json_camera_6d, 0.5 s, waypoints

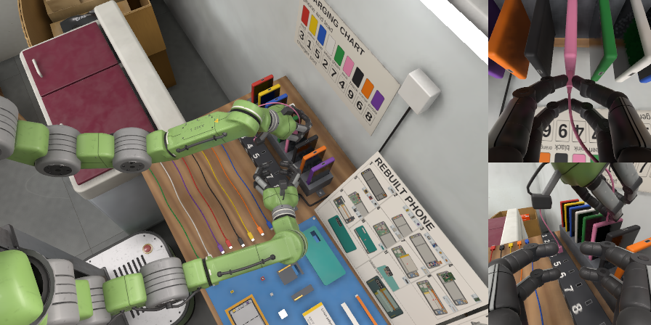R 86 9 1106, -10 -78 62, 99 -10 3, 24, tips 18 -20 131, 18 20 131, -18 19 130, -18 -20 130. L 167 -111 1124, 66 -2 75, -47 -79 39, 1, tips 18 8 146, 18 -9 146, -18 -4 145, -18 5 145. Base. Camera 1172, -2 -42 -91
{"right": {"position": [0.086, 0.009, 1.106], "rotation": [-0.036, -0.623, -0.782, 0.995, -0.097, 0.031], "gripper": 0.024, "thumb": [0.018, -0.020, 0.131], "index": [0.018, 0.020, 0.131], "middle": [-0.018, 0.019, 0.130], "ring": [-0.018, -0.020, 0.130]}, "left": {"position": [0.167, -0.111, 1.124], "rotation": [-0.586, 0.610, 0.533, -0.471, -0.792, 0.389], "gripper": 0.001, "thumb": [0.018, 0.008, 0.146], "index": [0.018, -0.009, 0.146], "middle": [-0.018, -0.004, 0.145], "ring": [-0.018, 0.005, 0.145]}, "base": [0.000, 0.000, 0.000]}

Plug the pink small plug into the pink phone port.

{"right": {"position": [0.086, 0.018, 1.101], "rotation": [-0.037, -0.609, -0.793, 0.995, -0.097, 0.028], "gripper": 0.024, "thumb": [0.018, -0.020, 0.131], "index": [0.018, 0.020, 0.131], "middle": [-0.018, 0.019, 0.130], "ring": [-0.018, -0.020, 0.130]}, "left": {"position": [0.169, -0.110, 1.125], "rotation": [-0.596, 0.608, 0.524, -0.475, -0.794, 0.380], "gripper": 0.011, "thumb": [0.018, 0.016, 0.147], "index": [0.018, -0.016, 0.147], "middle": [-0.018, -0.015, 0.147], "ring": [-0.018, 0.015, 0.146]}, "base": [0.000, 0.000, 0.000]}
